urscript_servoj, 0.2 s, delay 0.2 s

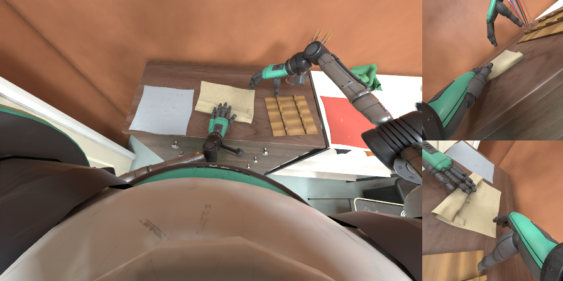R joints 52 32 -55 62 87 -64 -61, 556 -157 214, 0 -2 -100, 27 96 -2, 96, tips 15 -12 123, 21 106 124, 4 106 126, -13 107 122, -28 104 102. L joints 5 23 -61 100 -47 -55 82, 389 1 127, 42 -6 -91, -90 7 -42, 28, tips 55 -104 74, 27 -141 100, 4 -154 102, -18 -145 97, -39 -120 88. Torso joints 356. Base. Head 9 66. Camera 72 9 721, 38 6 -92, 15 -99 0
servoj([0.9154, 0.5536, -0.9528, 1.0820, 1.5189, -1.1215, -1.0702]) # right
rq_move(0) # right
set_thumb([0.015, -0.012, 0.123]) # right
set_index([0.021, 0.106, 0.124]) # right
set_middle([0.004, 0.106, 0.126]) # right
set_ring([-0.013, 0.107, 0.122]) # right
set_little([-0.028, 0.104, 0.102]) # right
servoj([0.0949, 0.4017, -1.0678, 1.7490, -0.8254, -0.9602, 1.4308]) # left
rq_move(180) # left
set_thumb([0.055, -0.104, 0.074]) # left
set_index([0.027, -0.141, 0.100]) # left
set_middle([0.004, -0.154, 0.102]) # left
set_ring([-0.018, -0.145, 0.097]) # left
set_little([-0.039, -0.120, 0.088]) # left
set_torso([0.356])
set_base([0.000, 0.000, 0.0000])
set_head([0.1503, 1.1483])

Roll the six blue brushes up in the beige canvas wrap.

set_ring([-0.013, 0.106, 0.122]) # right
set_little([-0.028, 0.104, 0.103]) # right
servoj([0.0948, 0.3986, -1.0681, 1.7391, -0.8311, -0.9554, 1.4376]) # left
set_index([0.026, -0.143, 0.097]) # left
set_ring([-0.018, -0.145, 0.098]) # left
set_little([-0.040, -0.122, 0.085]) # left
set_head([0.1475, 1.1474])
